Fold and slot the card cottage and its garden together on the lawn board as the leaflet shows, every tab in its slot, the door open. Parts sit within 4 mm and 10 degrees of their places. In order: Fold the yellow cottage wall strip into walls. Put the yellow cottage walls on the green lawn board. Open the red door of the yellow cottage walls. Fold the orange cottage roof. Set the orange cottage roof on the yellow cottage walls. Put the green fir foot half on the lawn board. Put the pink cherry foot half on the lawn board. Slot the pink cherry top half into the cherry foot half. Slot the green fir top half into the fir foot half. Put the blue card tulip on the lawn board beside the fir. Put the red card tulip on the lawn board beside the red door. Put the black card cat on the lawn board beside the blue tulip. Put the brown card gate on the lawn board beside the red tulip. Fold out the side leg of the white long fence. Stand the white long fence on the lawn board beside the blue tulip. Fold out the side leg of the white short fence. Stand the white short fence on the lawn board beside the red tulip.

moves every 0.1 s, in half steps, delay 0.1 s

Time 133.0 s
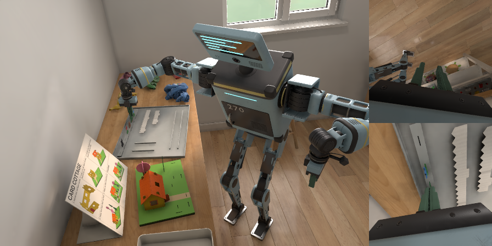C534 R390745643500600497600500492001e462675667 L609723448500600500440500420030e681671474

R500494500499496502500
R500494500499502502500
R500494500500506500500
R500498500500508500500
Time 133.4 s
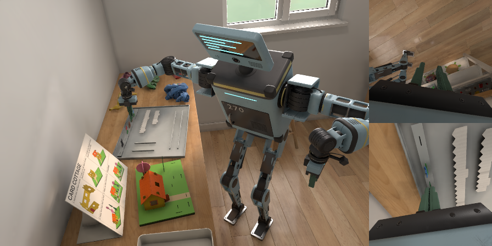C534 R390744643500600496600500493001e462675667 L609723448500600500440500420030e681671474

R500498500
R501494503500498500500
R500486500500496500500
R500476500
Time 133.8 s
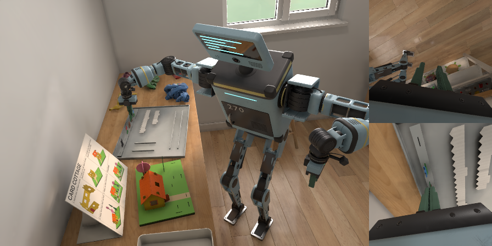C534 R390742643500600496600500491001e462674667 L609723448500600500440500420030e681671474

R500478500500498500500
hold
hold
R500500500
